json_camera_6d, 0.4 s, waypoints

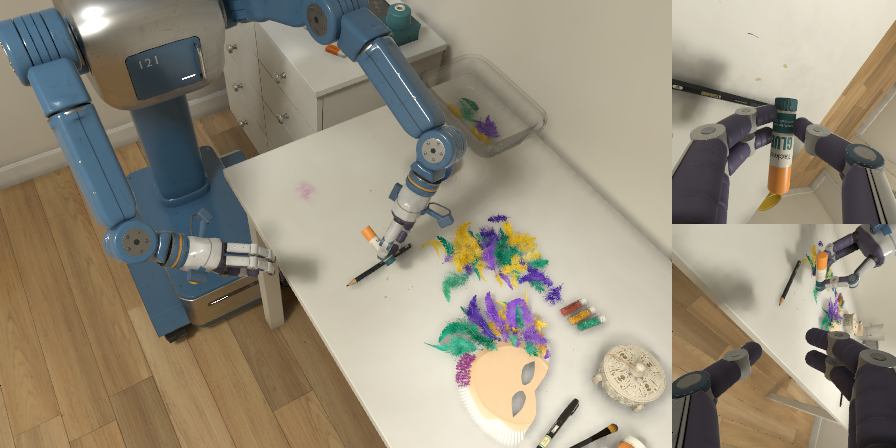R -138 79 1040, 80 22 56, 60 -29 -74, 40, tips 0 -29 146, 12 28 147, -12 28 147. L 97 50 1117, -37 78 51, -40 36 -84, 13, tips 0 16 144, 12 -14 146, -12 -16 146. Camera 1022, 2 -59 -81
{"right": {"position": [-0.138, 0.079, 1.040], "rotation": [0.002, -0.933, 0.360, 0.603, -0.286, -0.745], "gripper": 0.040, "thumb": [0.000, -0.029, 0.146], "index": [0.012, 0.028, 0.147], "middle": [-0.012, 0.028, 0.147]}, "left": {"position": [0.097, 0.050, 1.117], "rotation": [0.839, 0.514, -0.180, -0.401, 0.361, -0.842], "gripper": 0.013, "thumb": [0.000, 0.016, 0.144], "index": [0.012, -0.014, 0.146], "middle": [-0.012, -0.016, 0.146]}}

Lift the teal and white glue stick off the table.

{"right": {"position": [-0.085, 0.058, 1.030], "rotation": [-0.125, -0.852, 0.508, 0.689, -0.444, -0.573], "gripper": 0.040, "thumb": [0.000, -0.030, 0.145], "index": [0.012, 0.028, 0.146], "middle": [-0.012, 0.028, 0.146]}, "left": {"position": [0.046, 0.085, 1.091], "rotation": [0.911, 0.402, 0.095, -0.106, 0.449, -0.887], "gripper": 0.000, "thumb": [0.000, -0.009, 0.131], "index": [0.012, 0.009, 0.136], "middle": [-0.012, 0.007, 0.136]}}
